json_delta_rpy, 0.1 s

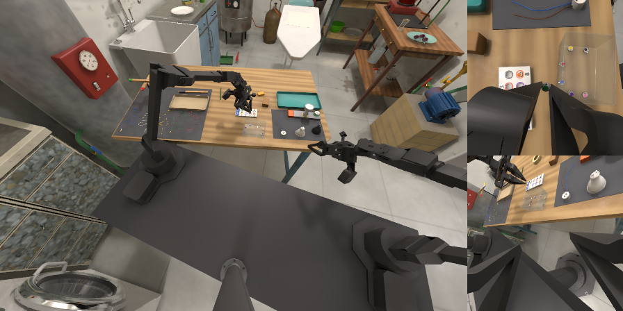R 301 -147 181, 31 69 -65, 60 -67 -43, 66. L 506 189 83, 8 -41 -91, -100 -1 -8, 11. Camera -144 25 691, 48 19 -85, 37 -93 0

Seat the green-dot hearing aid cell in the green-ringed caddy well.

{"left": {"position": {"x": 8.2, "y": 10.2, "z": -6.3}, "rotation": {"roll": -1.3, "pitch": 0.3, "yaw": 7.5}, "grip": 0.12}}
